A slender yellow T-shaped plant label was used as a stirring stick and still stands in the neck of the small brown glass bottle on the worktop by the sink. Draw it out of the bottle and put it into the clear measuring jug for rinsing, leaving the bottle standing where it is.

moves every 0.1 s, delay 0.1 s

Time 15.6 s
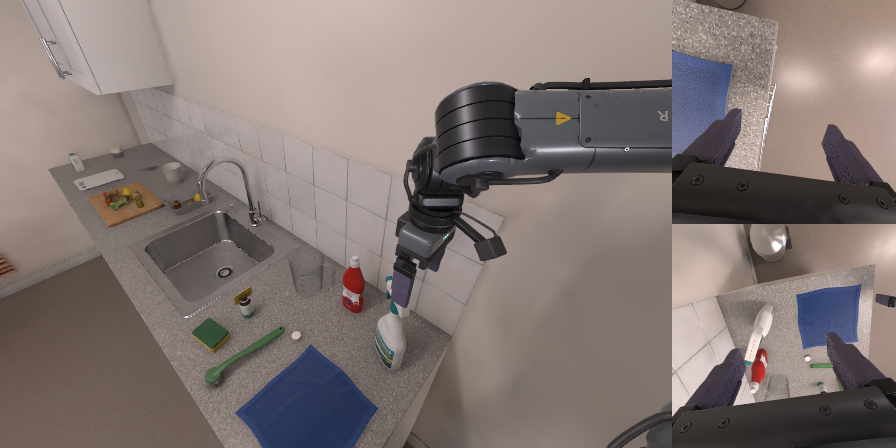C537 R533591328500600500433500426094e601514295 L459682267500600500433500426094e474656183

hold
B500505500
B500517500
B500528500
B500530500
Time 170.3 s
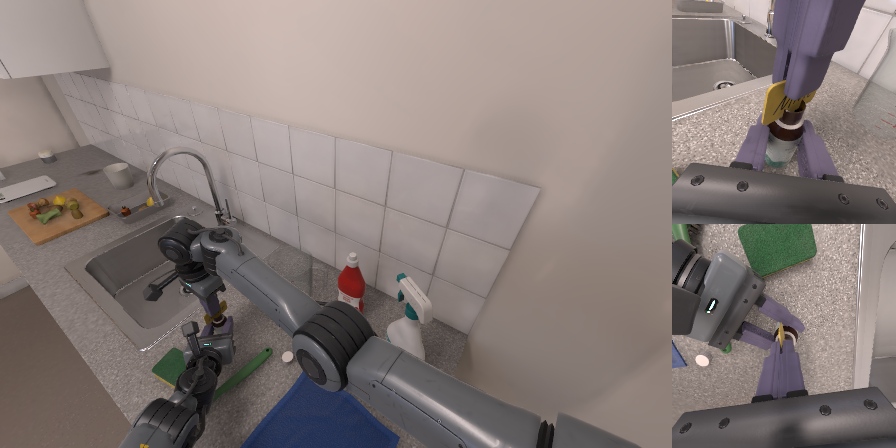C537 R428648359500600500417500556001e501599309 L428664363485535593599500516034e434601233

hold
hold
hold
hold
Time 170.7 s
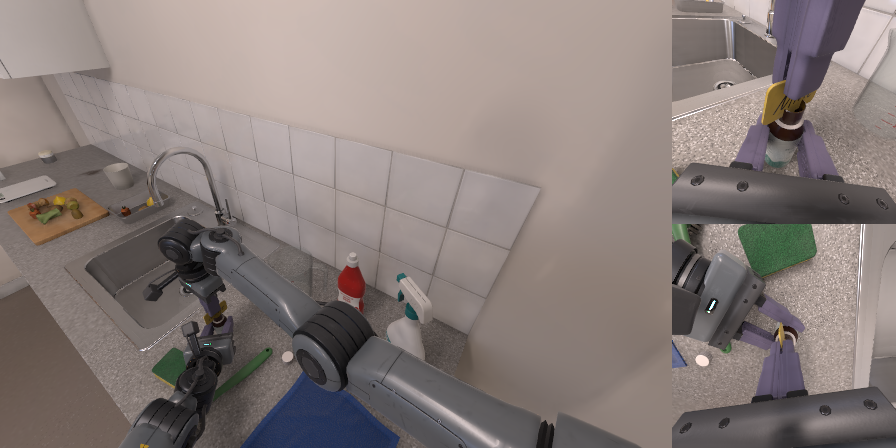C537 R428648359500600500417500556001e501599309 L428664363485535593599500516034e434601233

hold
R499486500
hold
hold
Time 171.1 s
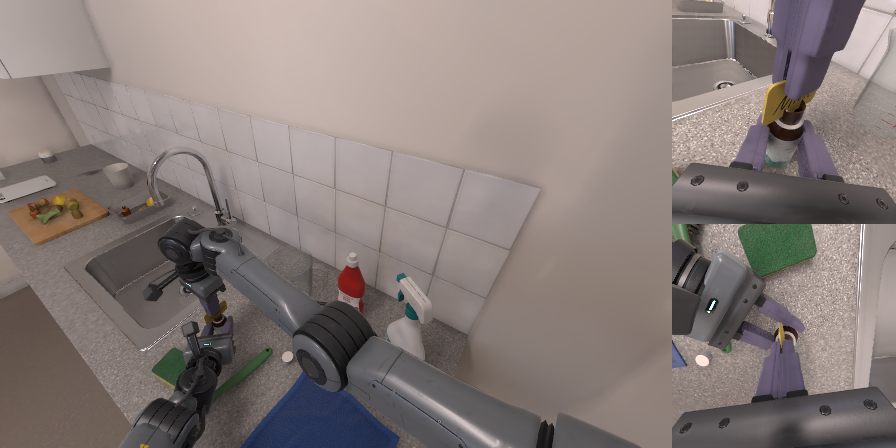C537 R428648359500600500417500556001e501599309 L428664363485535593599500516034e434601233

R499486501
hold
hold
hold
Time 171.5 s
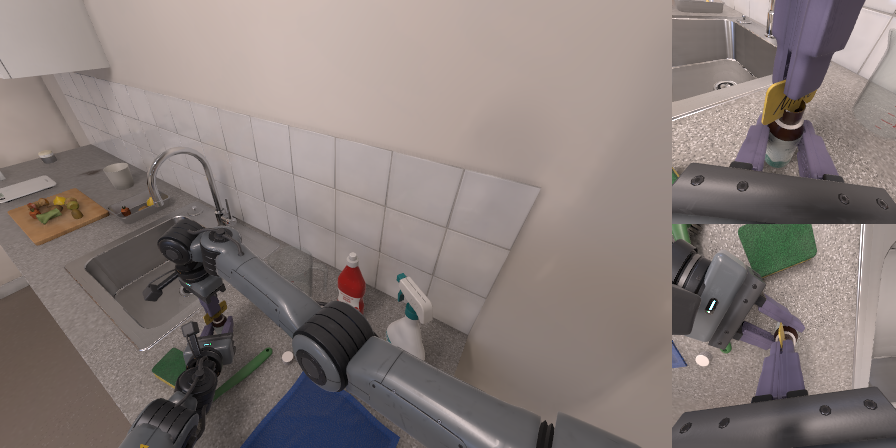C537 R428648359500600500417500556001e501599309 L428664363485535593599500516034e434601233

hold
hold
hold
hold
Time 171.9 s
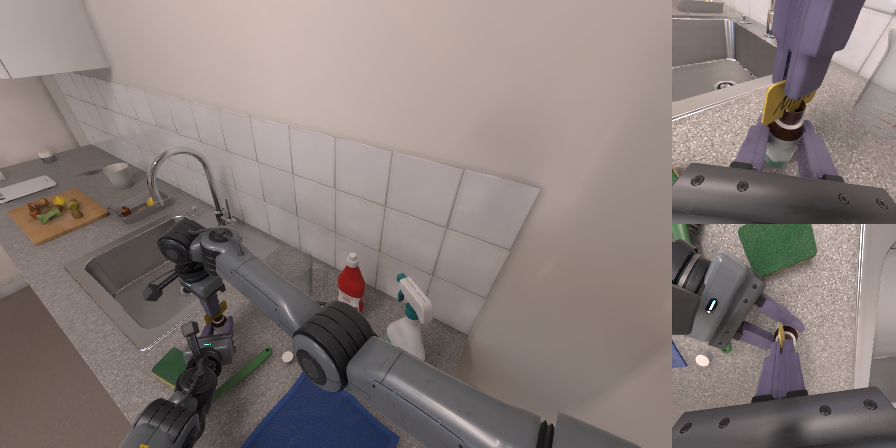C537 R428648359500600500417500556001e501599309 L428664363485535593599500516034e434601233

hold
hold
hold
hold
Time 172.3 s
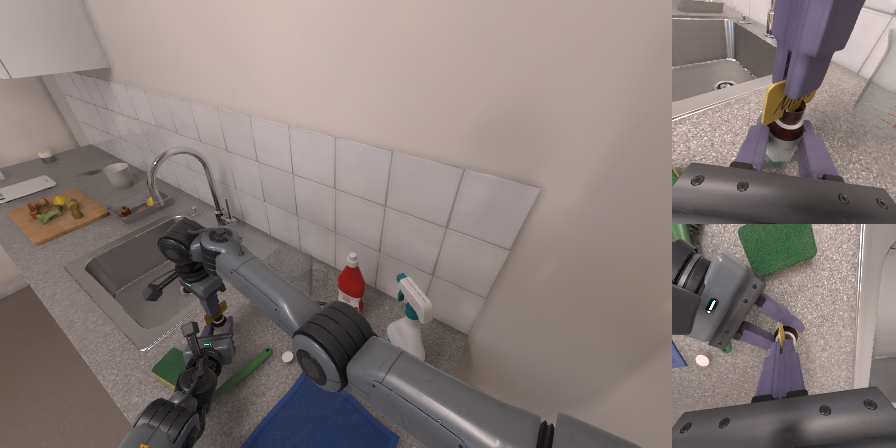C537 R428648359500600500417500556001e501599309 L428664363485535593599500516034e434601233

hold
hold
hold
hold
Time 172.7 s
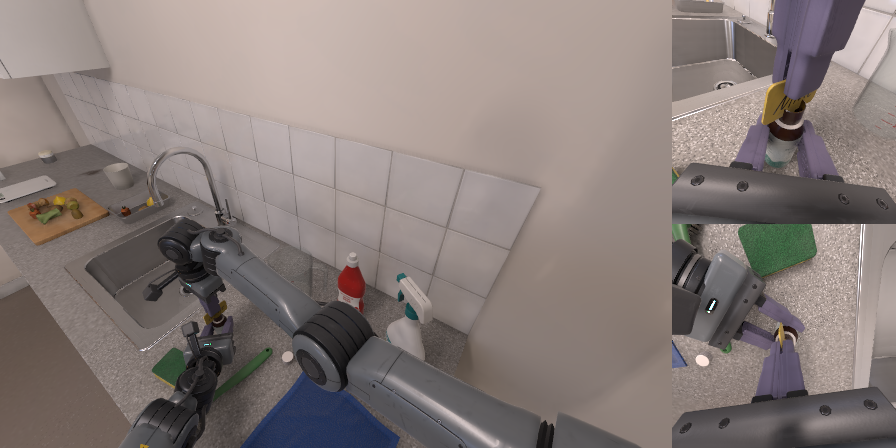C537 R428648359500600500417500556001e501599309 L428664363485535593599500516034e434601233

hold
hold
hold
hold
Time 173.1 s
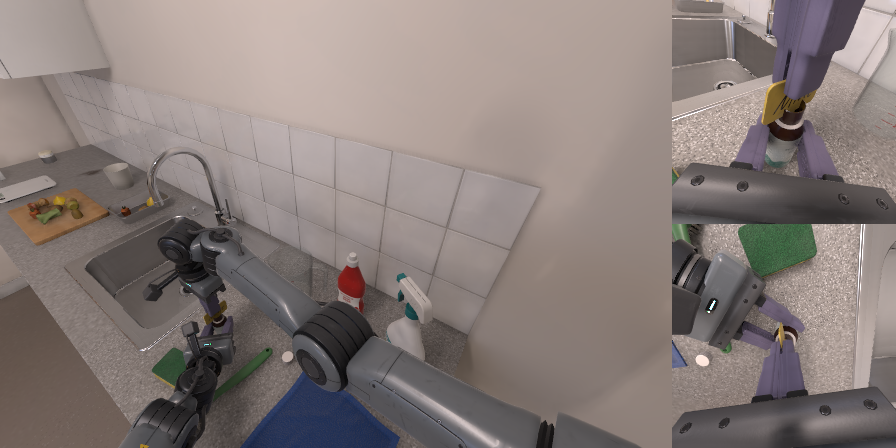C537 R428648359500600500417500556001e501599309 L428664363485535593599500516034e434601233

hold
hold
hold
hold
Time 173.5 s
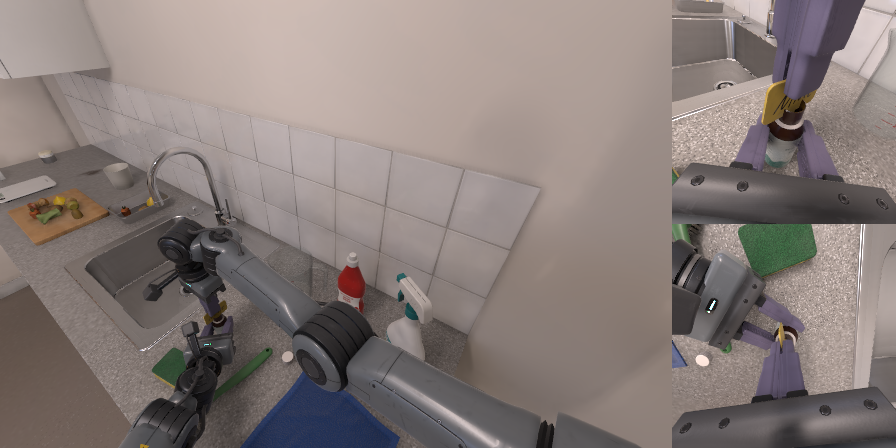C537 R428648359500600500417500556001e501599309 L428664363485535593599500516034e434601233

hold
hold
hold
hold
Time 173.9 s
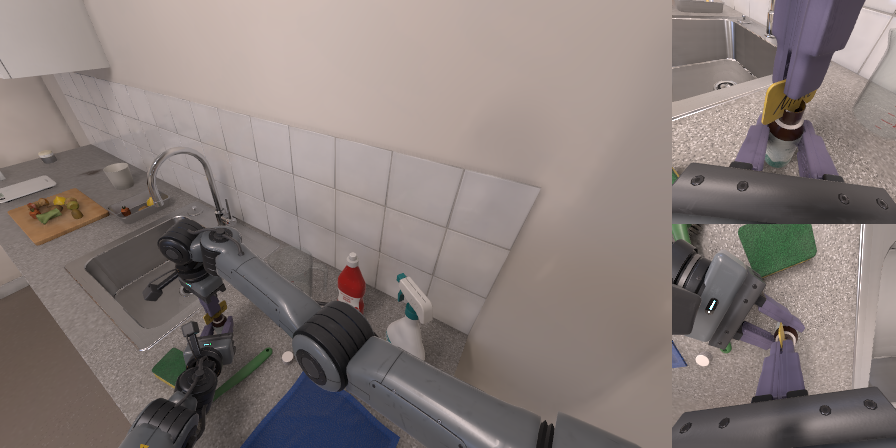C537 R428648359500600500417500556001e501599309 L428664363485535593599500516034e434601233

hold
hold
hold
hold
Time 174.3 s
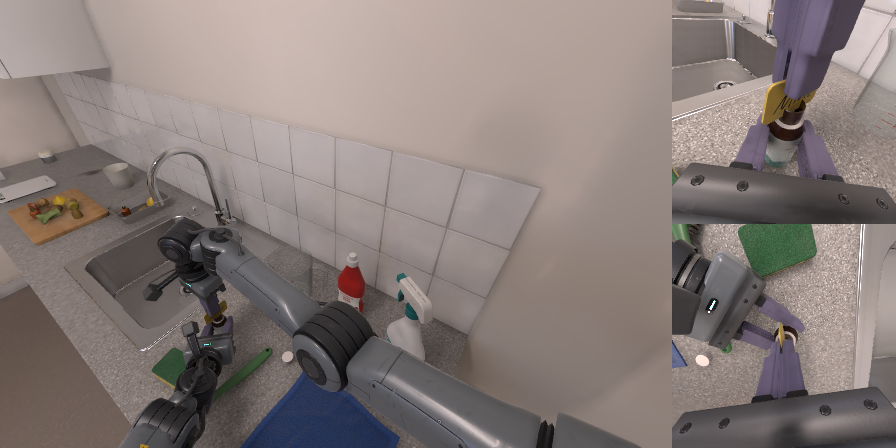C537 R428648359500600500417500556001e501599309 L428664363485535593599500516034e434601233

hold
hold
hold
hold
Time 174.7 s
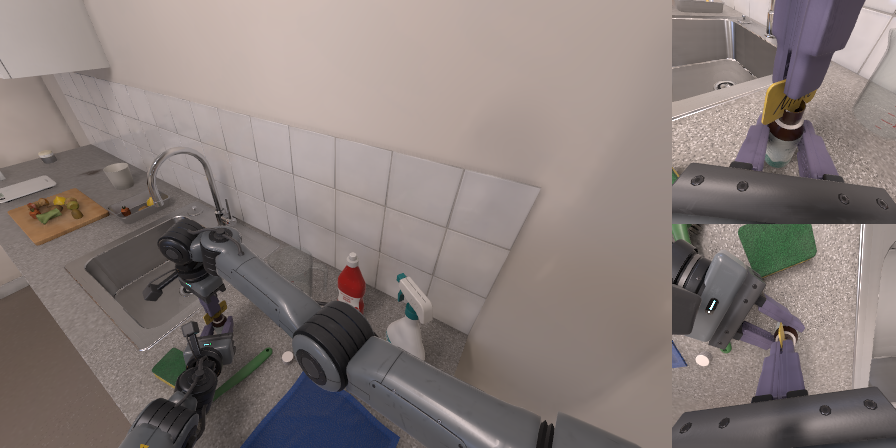C537 R428648359500600500417500556001e501599309 L428664363485535593599500516034e434601233

hold
hold
hold
hold
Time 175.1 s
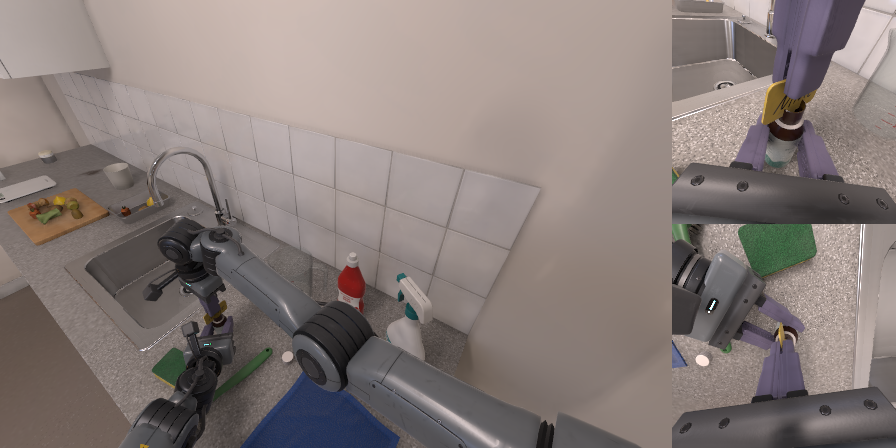C537 R428648359500600500417500556001e501599309 L428664363485535593599500516034e434601233

hold
hold
hold
hold
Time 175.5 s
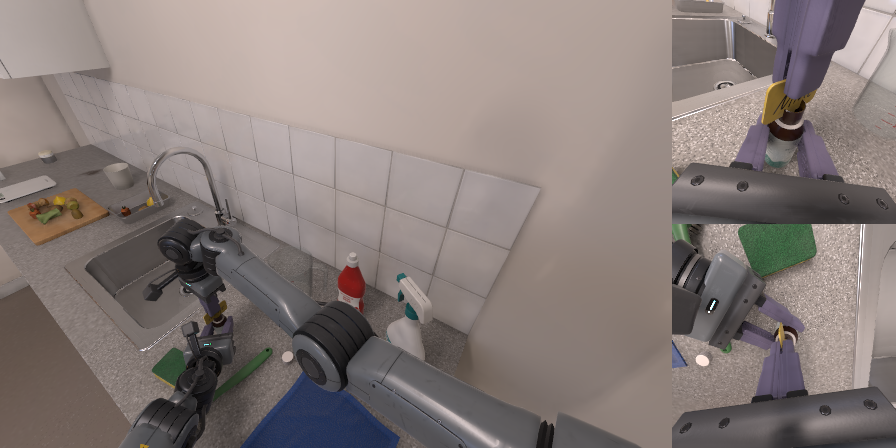C537 R428648359500600500417500556001e501599309 L428664363485535593599500516034e434601233

hold
hold
hold
hold
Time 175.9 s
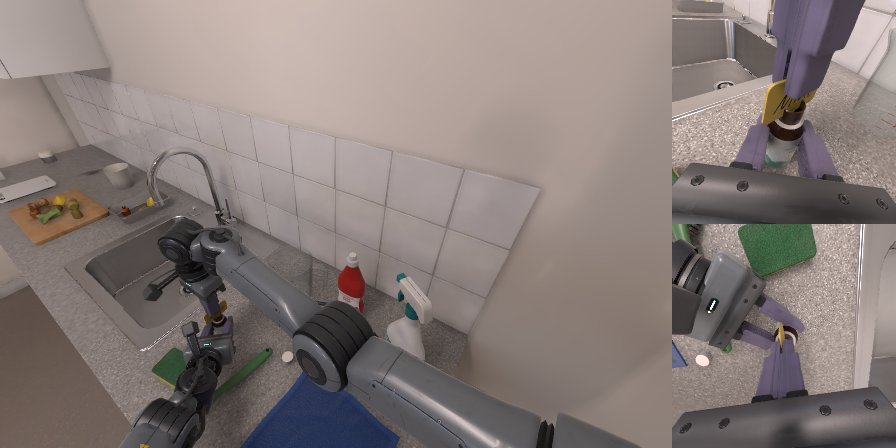C537 R428648359500600500417500556001e501599309 L428664363485535593599500516034e434601233

hold
hold
hold
hold
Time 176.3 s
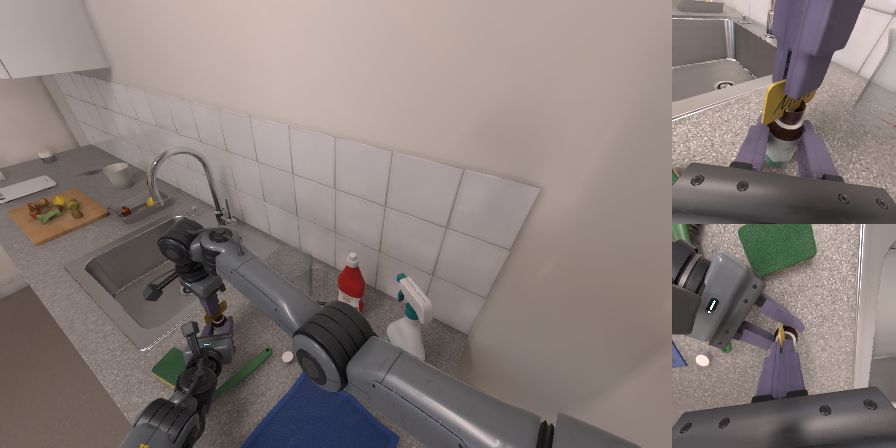C537 R428648359500600500417500556001e501599309 L428664363485535593599500516034e434601233

hold
hold
hold
hold
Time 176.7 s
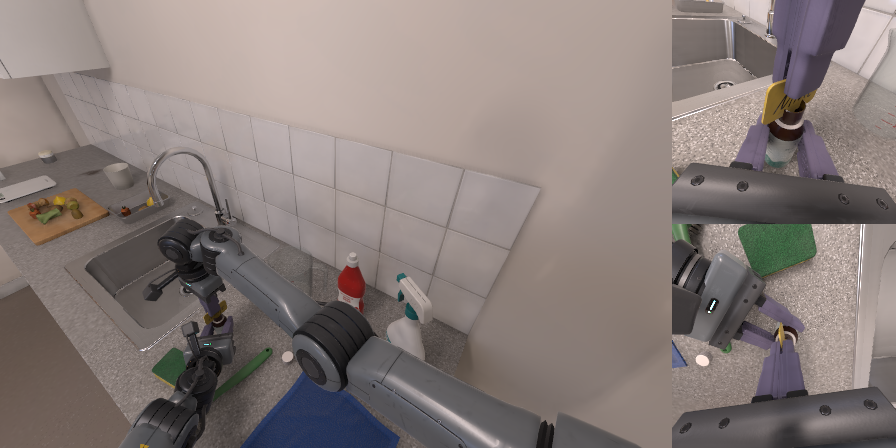C537 R428648359500600500417500556001e501599309 L428664363485535593599500516034e434601233

R499486501
hold
hold
hold
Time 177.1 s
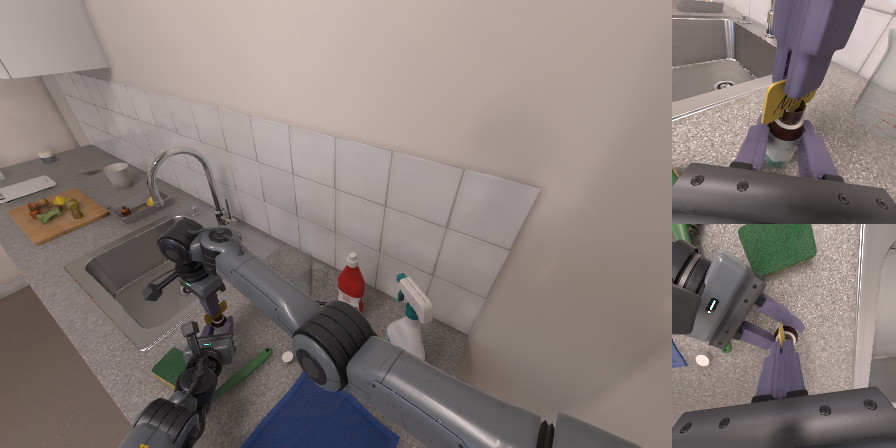C537 R428648359500600500417500556001e501599309 L428664363485535593599500516034e434601233

hold
hold
hold
hold
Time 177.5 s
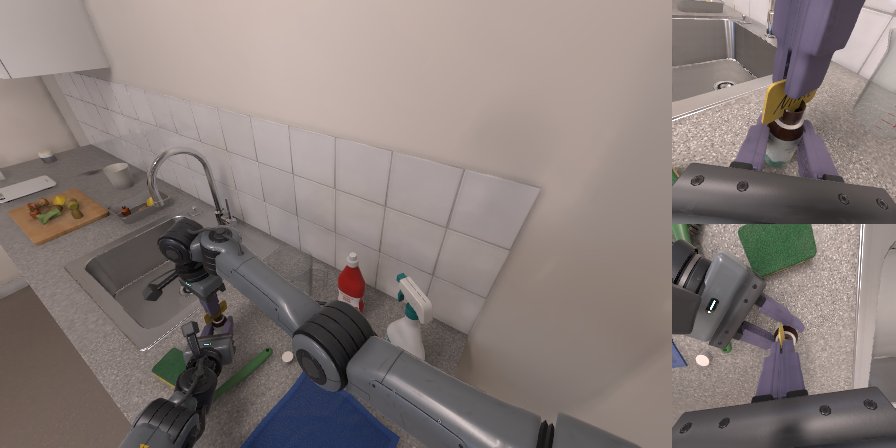C537 R428648359500600500417500556001e501599309 L428664363485535593599500516034e434601233

hold
hold
hold
hold
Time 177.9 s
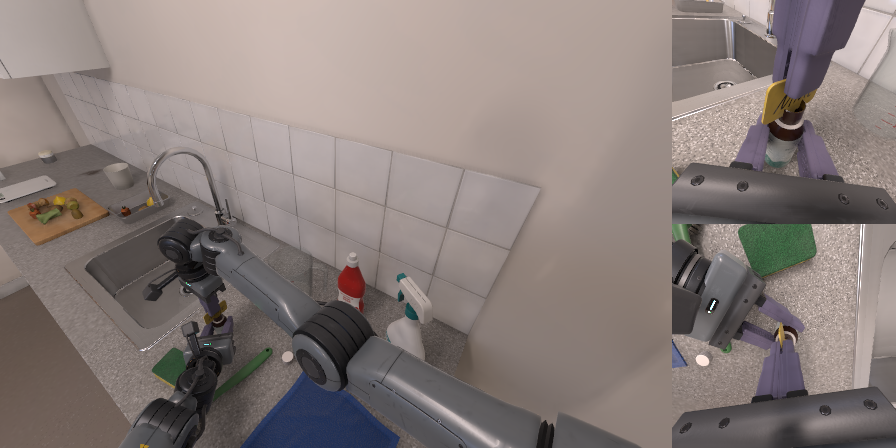C537 R428648359500600500417500556001e501599309 L428664363485535593599500516034e434601233

hold
hold
hold
hold
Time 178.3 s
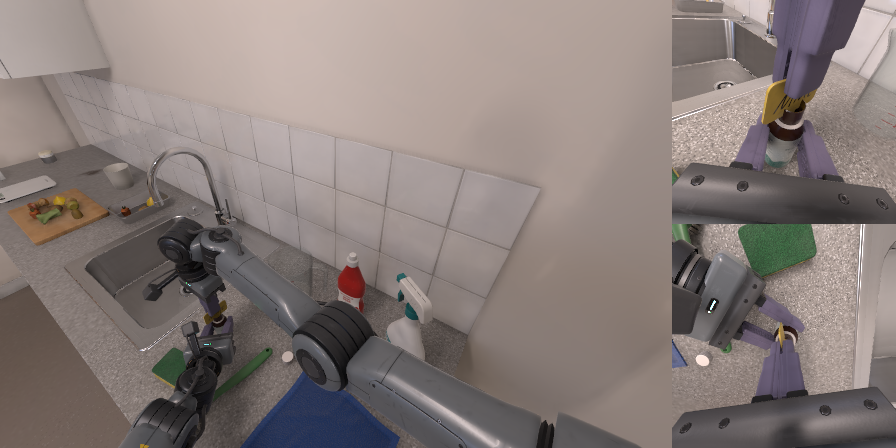C537 R428648359500600500417500556001e501599309 L428664363485535593599500516034e434601233

hold
hold
hold
hold
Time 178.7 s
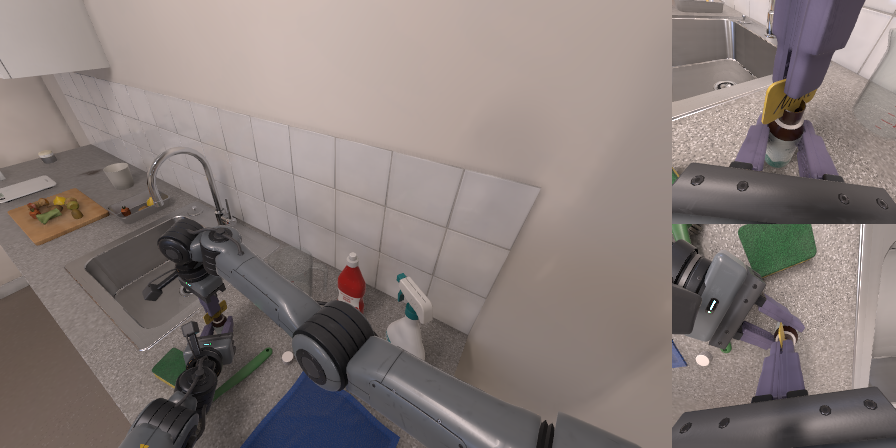C537 R428648359500600500417500556001e501599309 L428664363485535593599500516034e434601233

hold
hold
hold
hold
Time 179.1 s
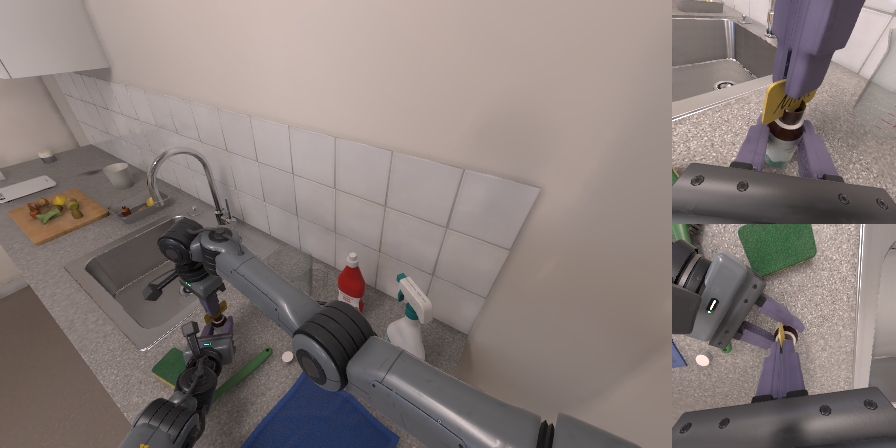C537 R428648359500600500417500556001e501599309 L428664363485535593599500516034e434601233

hold
hold
hold
hold
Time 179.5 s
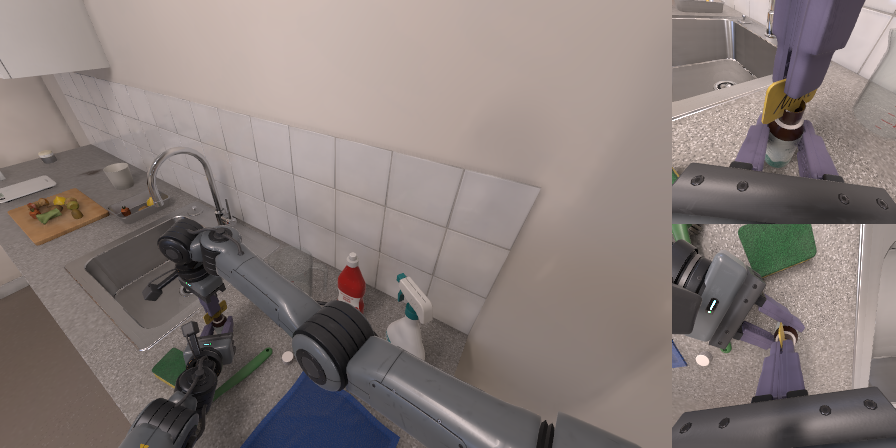C537 R428648359500600500417500556001e501599309 L428664363485535593599500516034e434601233

hold
hold
hold
hold
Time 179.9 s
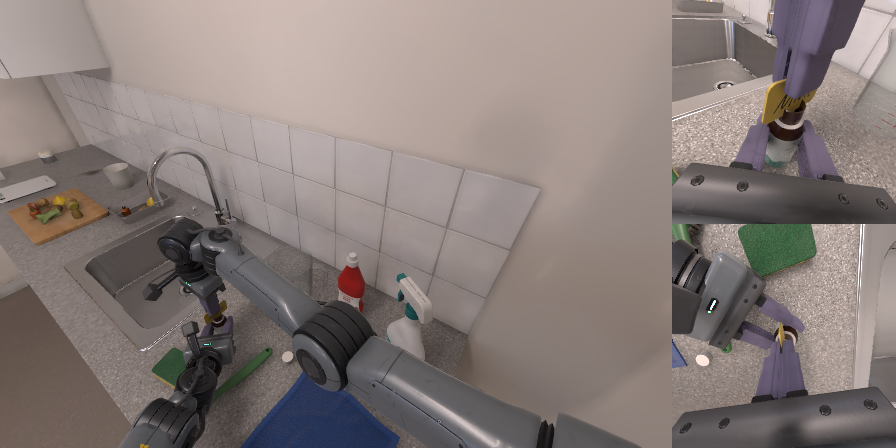C537 R428647359500600500417500556001e501599309 L428664363485535593599500516034e434601233

hold
hold
hold
R500486500
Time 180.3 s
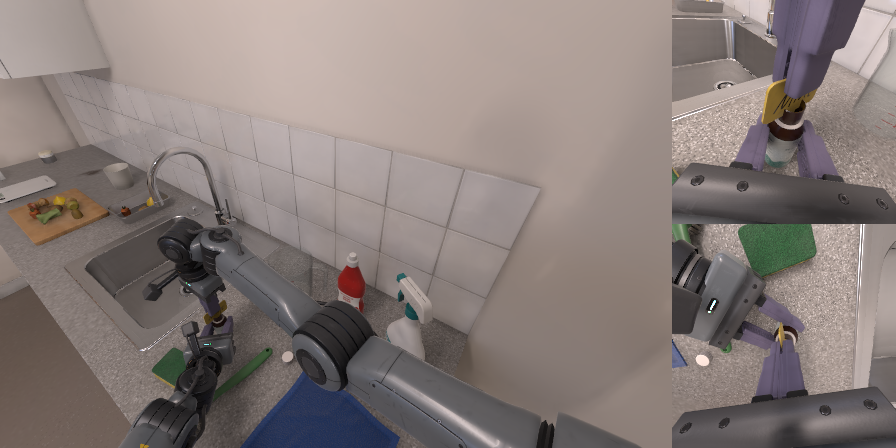C537 R428647359500600500417500556001e501599309 L428664363485535593599500516034e434601233

hold
R499486501
hold
hold
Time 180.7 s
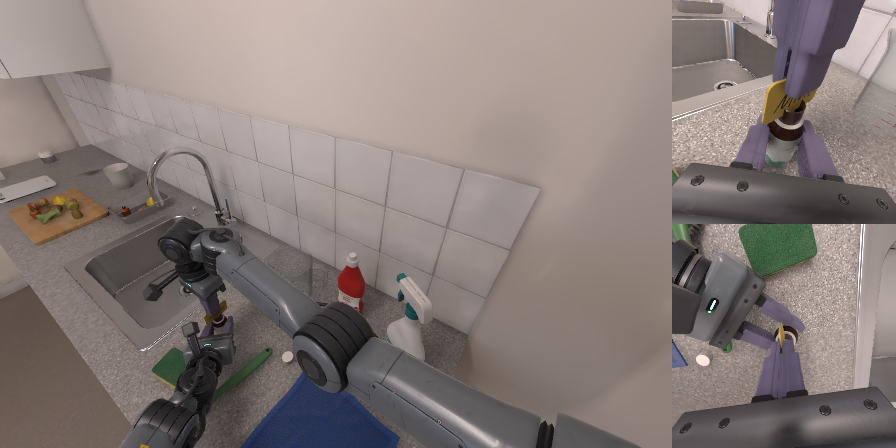C537 R428647358500600500417500556001e501599309 L428664363485534593599500516034e434601233

hold
hold
hold
hold
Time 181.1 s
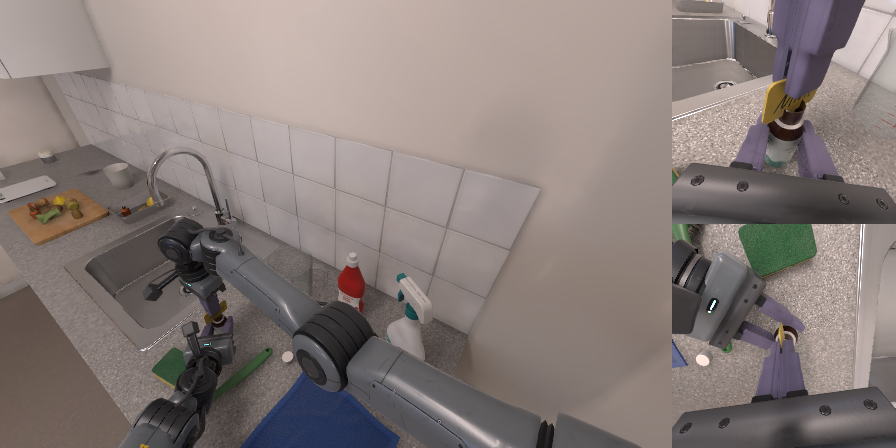C537 R428647359500600500417500556001e501599309 L428664363485535593599500516034e434601233

hold
hold
hold
hold
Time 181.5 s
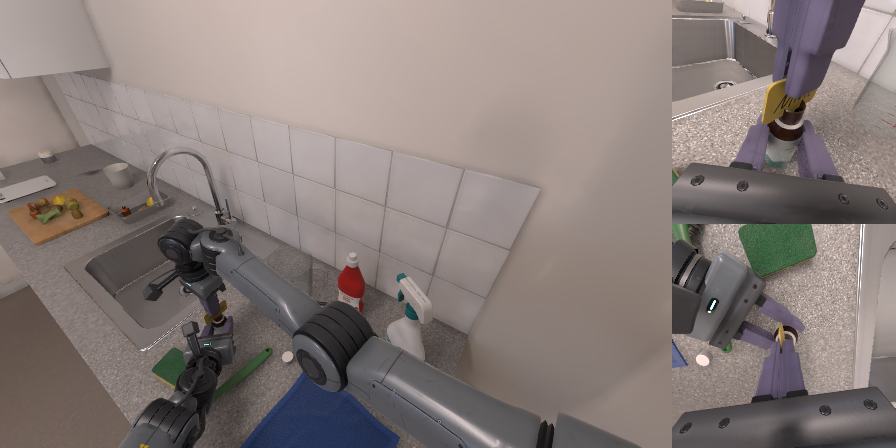C537 R428647359500600500417500556001e501599309 L428664363485535593599500516034e434600233

hold
hold
hold
hold
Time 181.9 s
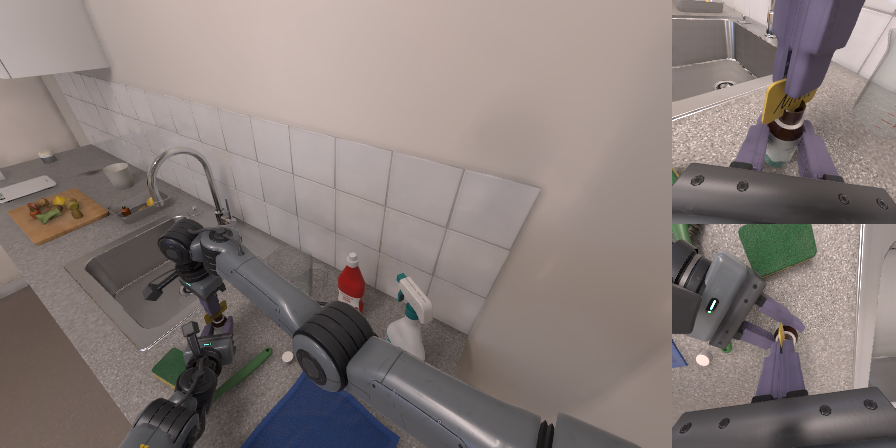C537 R428647359500600500417500556001e501599309 L428664363485535593599500516034e434600233

hold
hold
hold
hold
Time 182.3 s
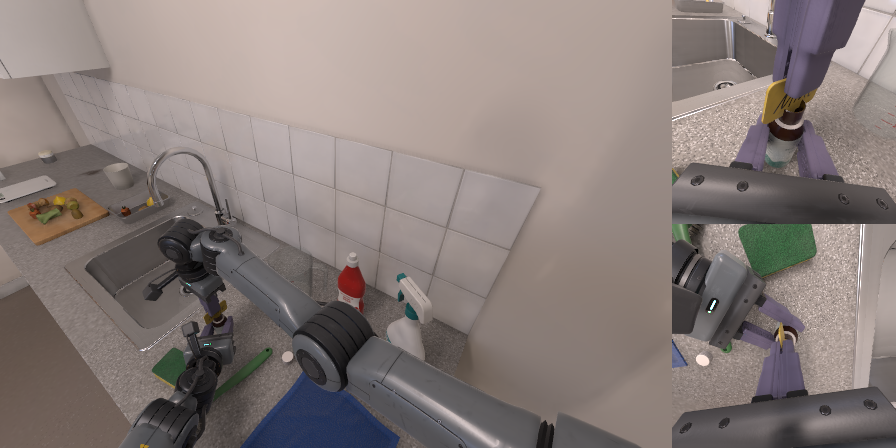C537 R428647359500600500417500556001e501599309 L428664363485535593599500516034e434601233

hold
hold
hold
hold
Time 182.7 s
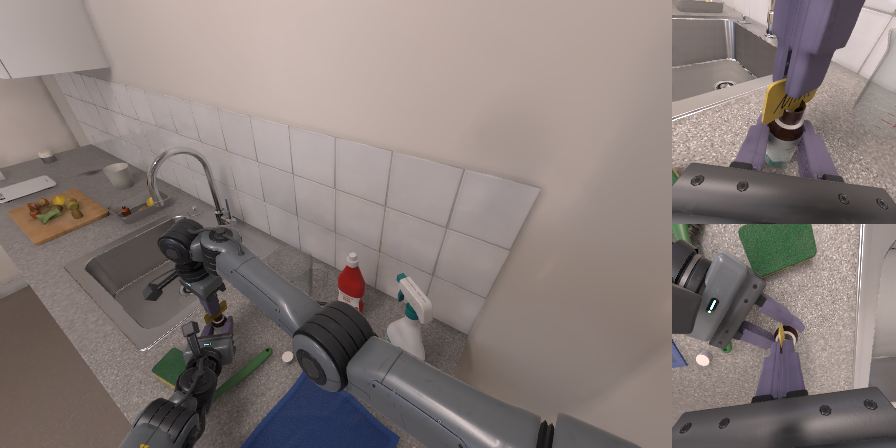C537 R428647359500600500417500556001e501599309 L428664363485535593599500516034e434601233

hold
hold
hold
hold
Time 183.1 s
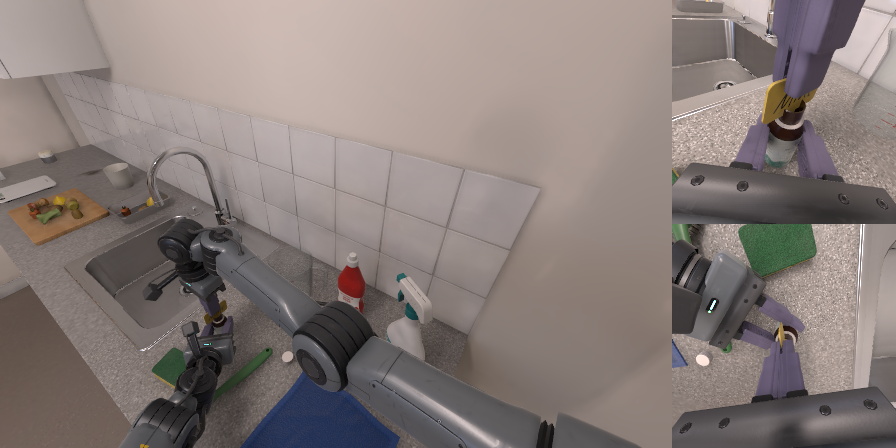C537 R428647359500600500417500556001e501599309 L428664363485535593599500516034e434601233

hold
hold
hold
hold
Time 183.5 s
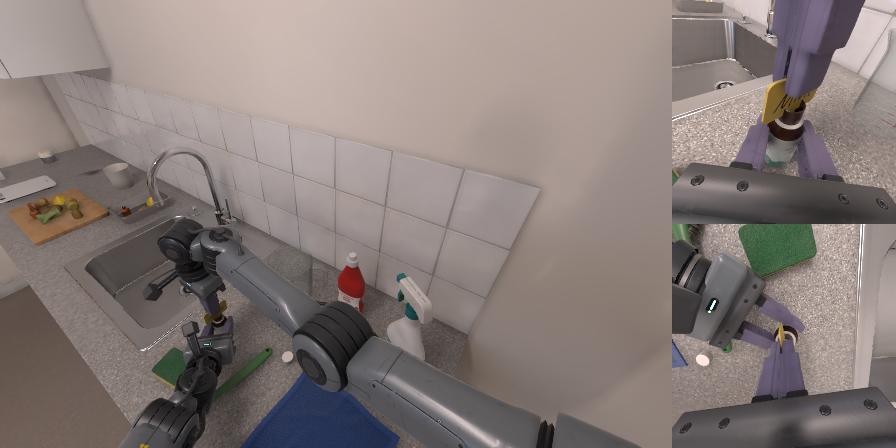C537 R428647359500600500417500556001e501599309 L428664363485535593599500516034e434601233

hold
hold
hold
hold
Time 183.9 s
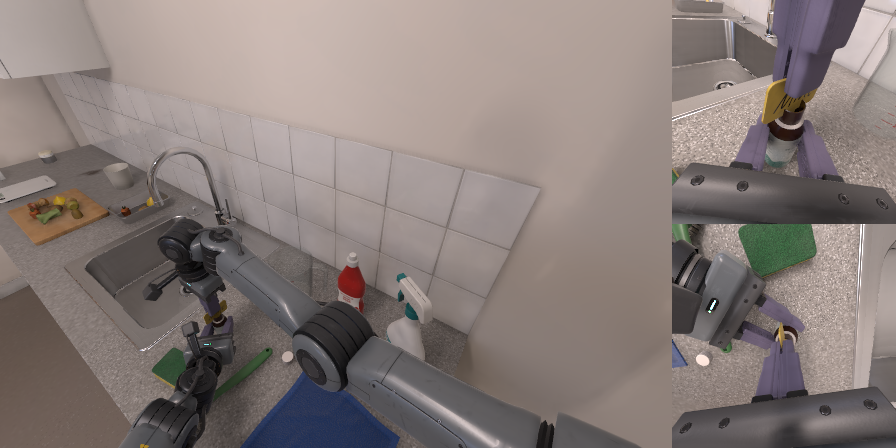C537 R428647359500600500417500556001e501599309 L428664363485535593599500516034e434601233

hold
hold
hold
hold
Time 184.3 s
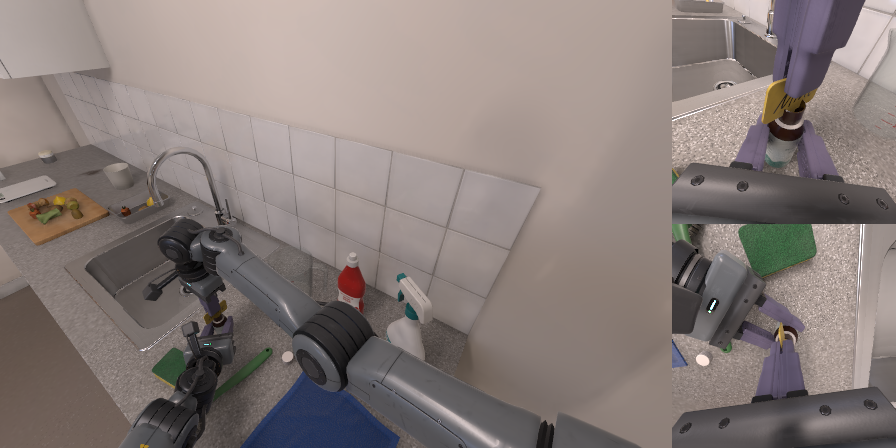C537 R428647359500600500417500556001e501599309 L428664363485535593599500516034e434601233

hold
hold
hold
hold
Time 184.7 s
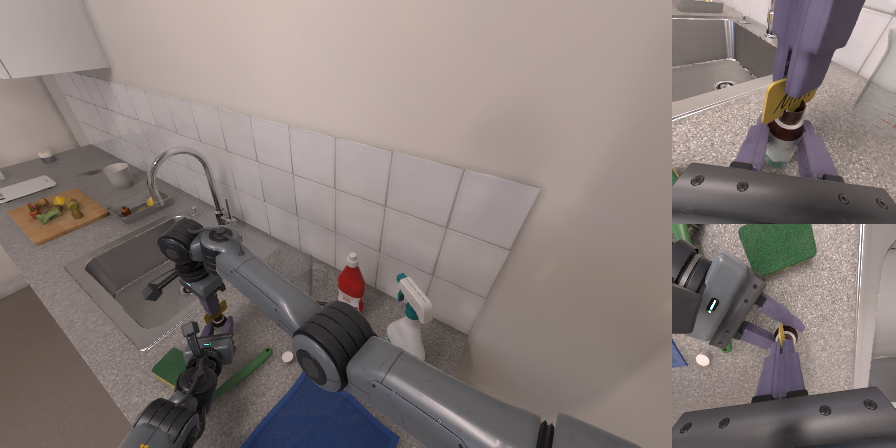C537 R428647359500600500417500556001e501599309 L428664363485535593599500516034e434601233

hold
hold
R499486500
hold
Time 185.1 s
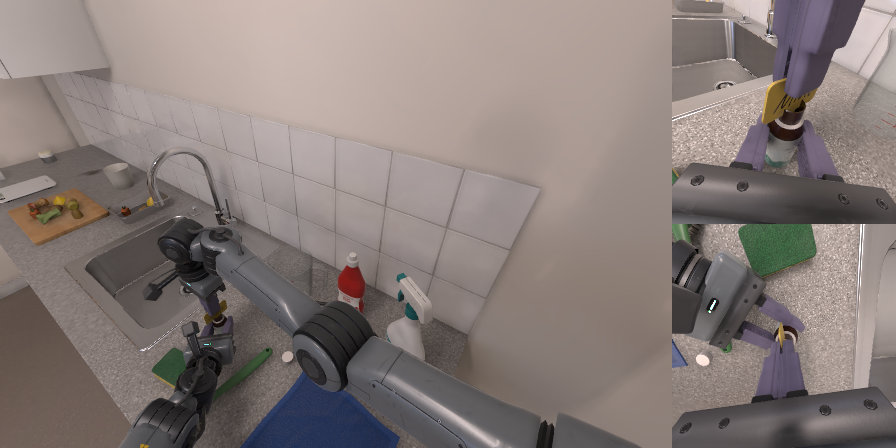C537 R428647359500600500417500556001e501599309 L428664363485535593599500516034e434601233

hold
R499486501
L500515498
hold
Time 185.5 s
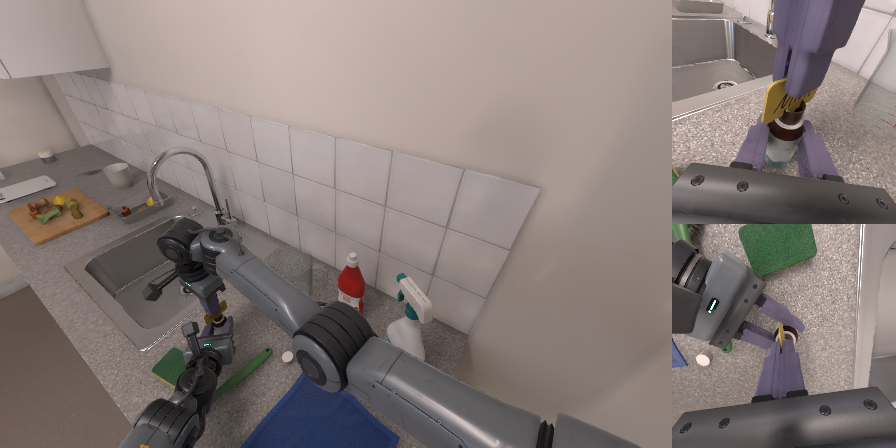C537 R428647358500600500417500556001e501599309 L428664363485534593599500516034e434601233

hold
hold
hold
hold
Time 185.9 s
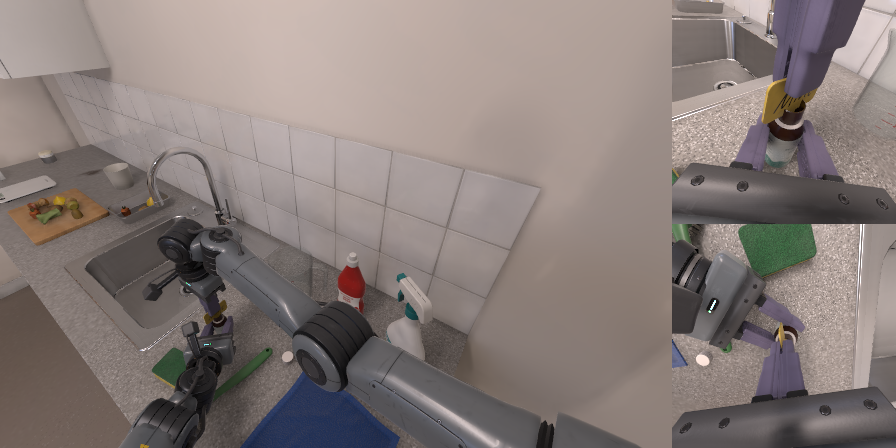C537 R428647359500600500417500556001e501599309 L428664363485534593599500516034e434601233

hold
hold
hold
hold
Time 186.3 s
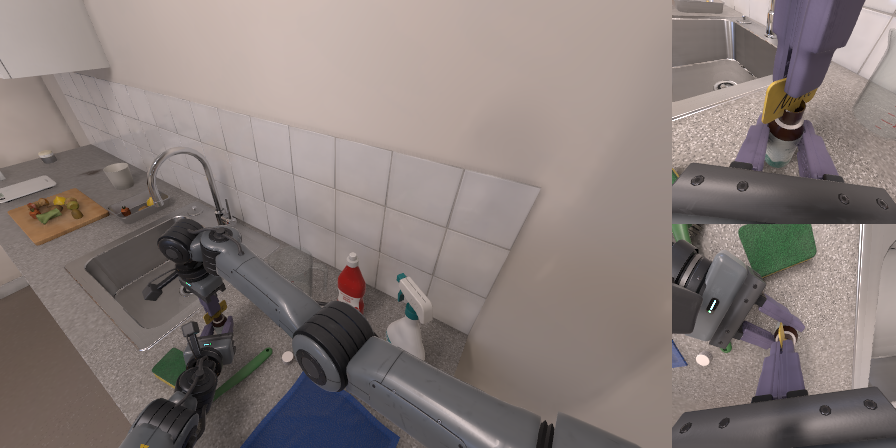C537 R428647359500600500417500556001e501599309 L428664363485534593599500516034e434601233

hold
hold
hold
hold
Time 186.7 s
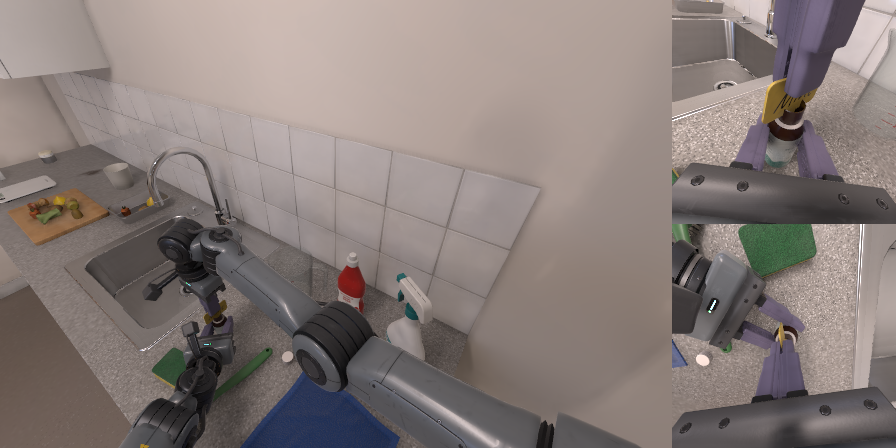C537 R428647359500600500417500556001e501599309 L428664363485534593599500516034e434601233

hold
hold
hold
hold
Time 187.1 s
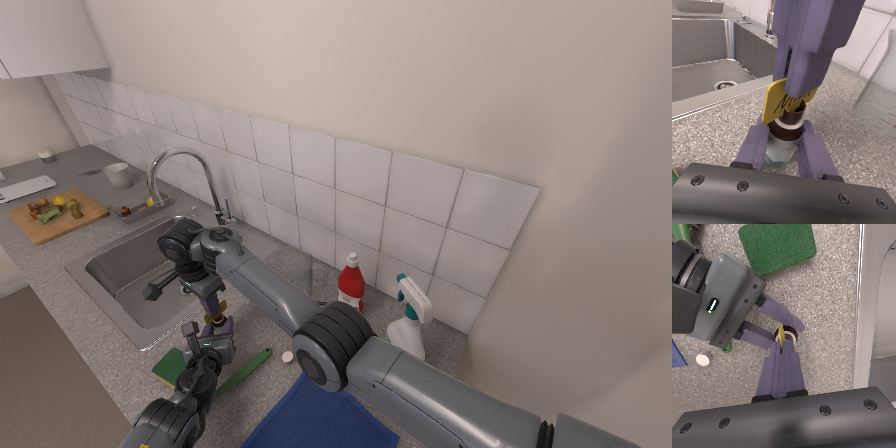C537 R428647359500600500417500556001e501599309 L428664363485534593599500516034e434601233

hold
hold
hold
hold
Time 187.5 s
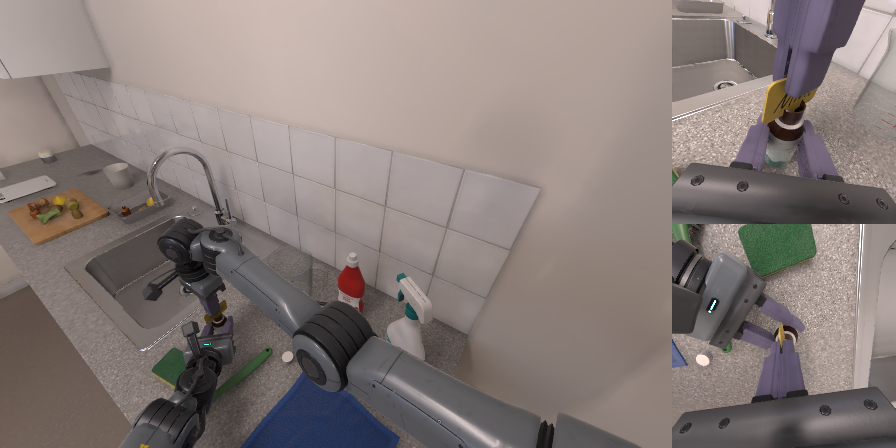C537 R428647359500600500417500556001e501599309 L428664363485534593599500516034e434601233

hold
hold
hold
hold
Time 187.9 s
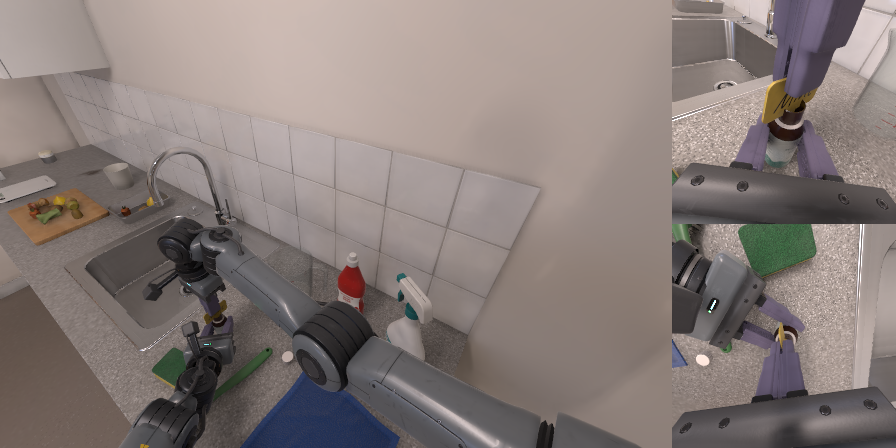C537 R428647359500600500417500556001e501599309 L428664363485534593599500516034e434601233

hold
hold
hold
hold
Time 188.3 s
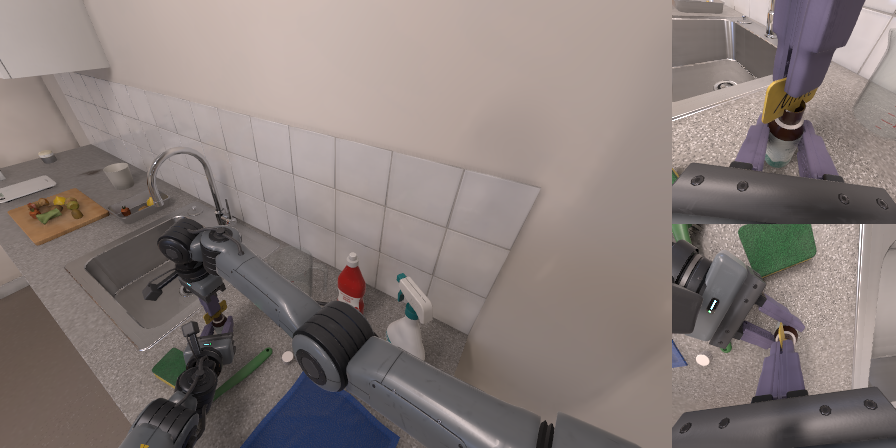C537 R428647359500600500417500556001e501599309 L428664363485534593599500516034e434601233

hold
hold
hold
hold
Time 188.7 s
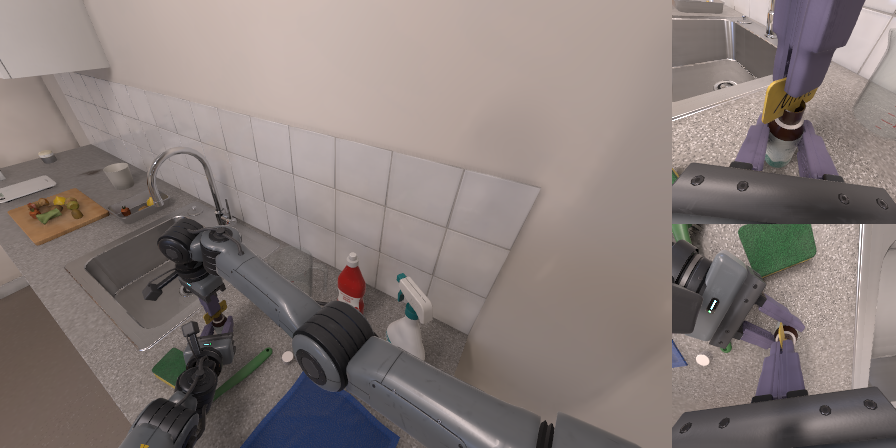C537 R428647359500600500417500556001e501599309 L428664363485534593599500516034e434601233

hold
hold
hold
hold
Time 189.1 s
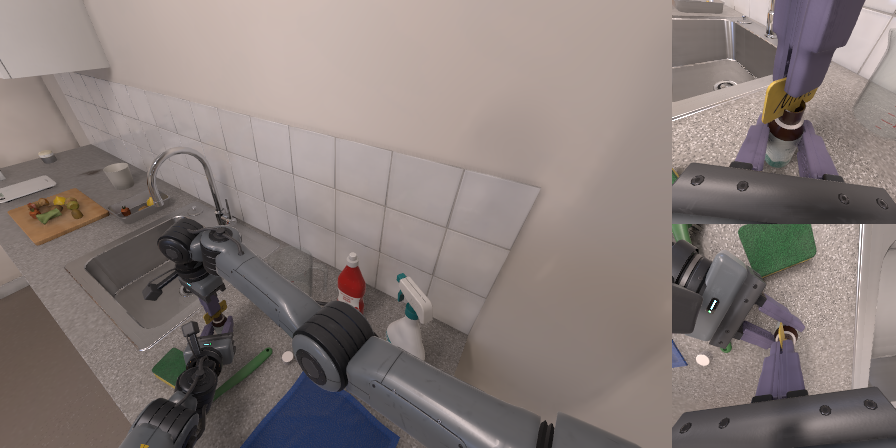C537 R428647359500600500417500556001e501599309 L428664363485534593599500516034e434601233

hold
hold
hold
hold
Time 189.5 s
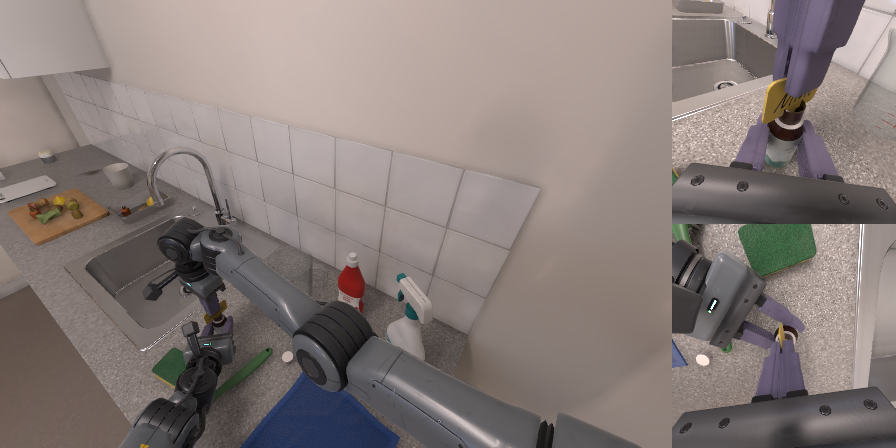C537 R428647359500600500417500556001e501599309 L428664363485534593599500516034e434601233

hold
hold
hold
hold
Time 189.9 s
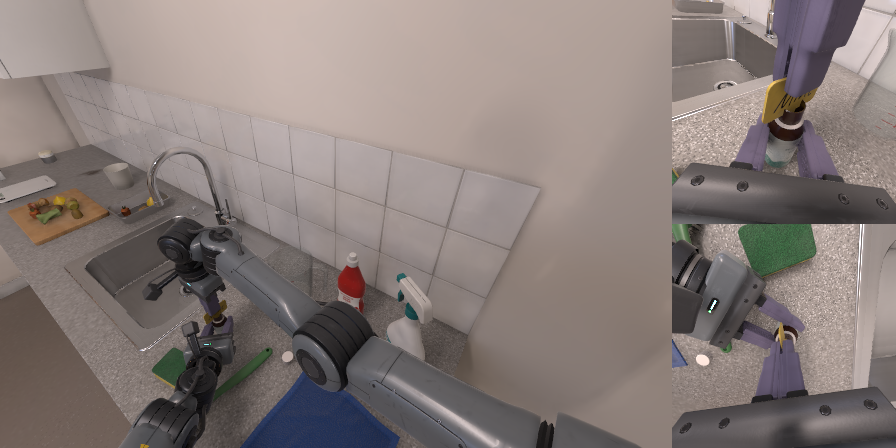C537 R428647359500600500417500556001e501599309 L428664363485534593599500516034e434601233

hold
hold
R499486500
hold
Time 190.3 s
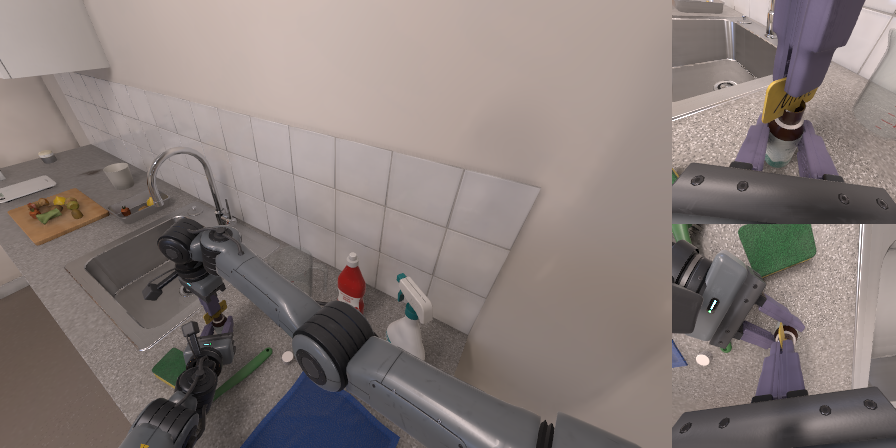C537 R428647359500600500417500556001e501599309 L428664363485534593599500516034e434601233

hold
hold
hold
hold
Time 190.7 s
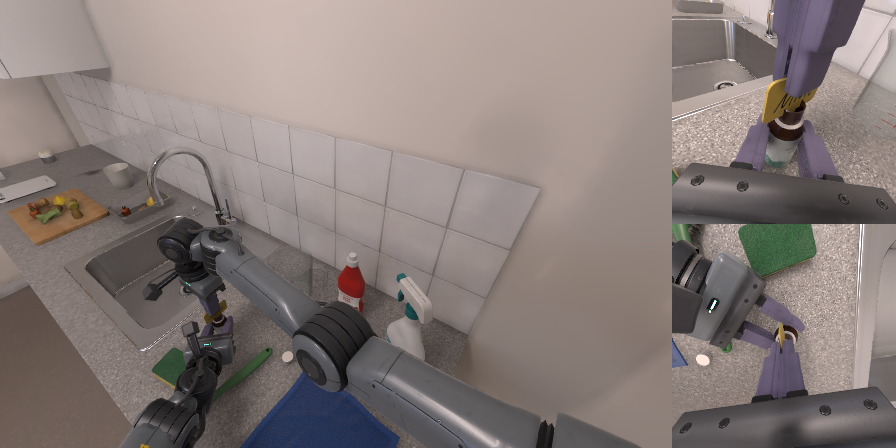C537 R428647359500600500417500556001e501599309 L428664363485534593599500516034e434601233

hold
hold
hold
hold
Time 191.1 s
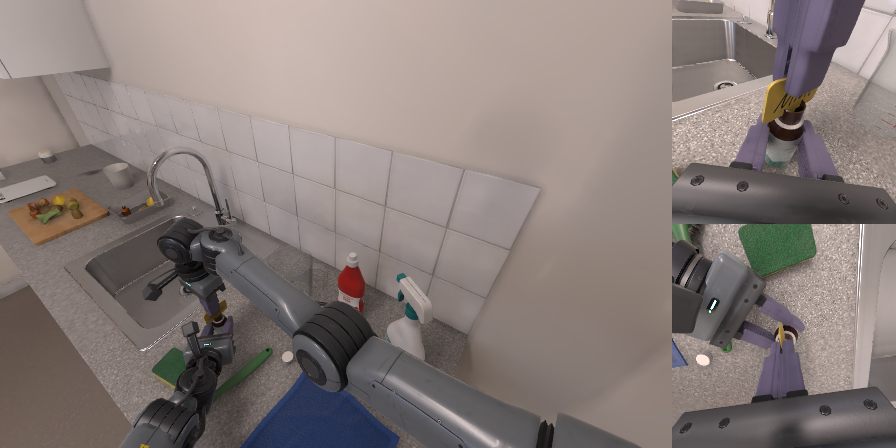C537 R428647359500600500417500556001e501599309 L428664363485534593599500516034e434601233

hold
hold
hold
hold
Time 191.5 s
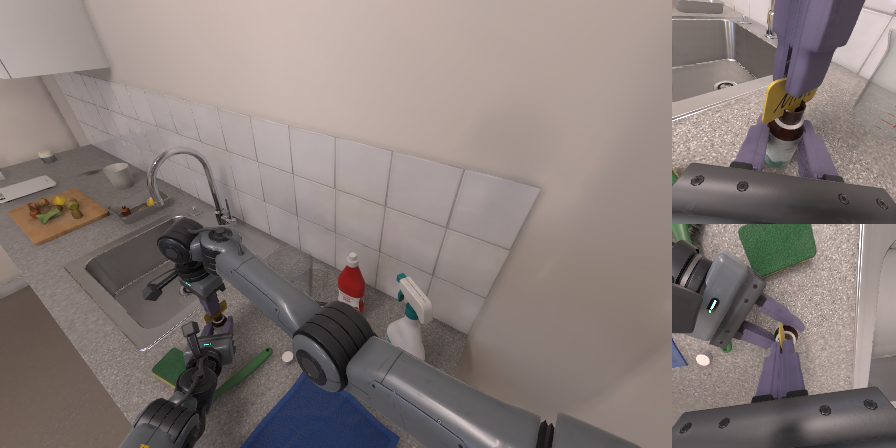C537 R428647359500600500417500556001e501599309 L428664363485534593599500516034e434601233

hold
hold
hold
hold
